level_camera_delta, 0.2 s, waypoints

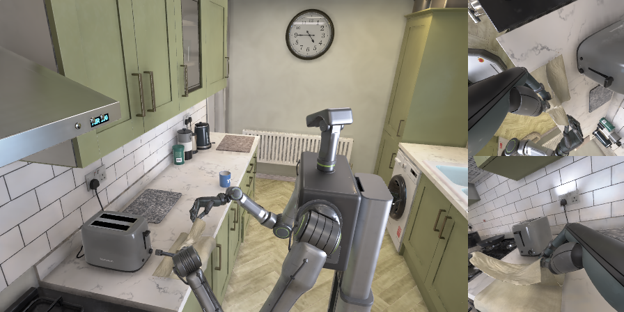R -171 804 1180, -38 55 -75, -91 -34 21, 0, tips 17 52 148, 26 61 150, 2 59 148, -15 57 145, -33 59 130. L -185 771 927, -6 8 100, 17 -98 8, 0, tips 16 -58 146, 26 -63 150, 3 -56 148, -15 -57 145, -33 -60 130. Camera 1828, 1 37 93, 100 -2 0

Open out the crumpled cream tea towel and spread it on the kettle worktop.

R436447513495499491500t508547471i496469485m503488493l500501501 L427444513499501493500t508459474i496528486m503512493r500499500l500499500
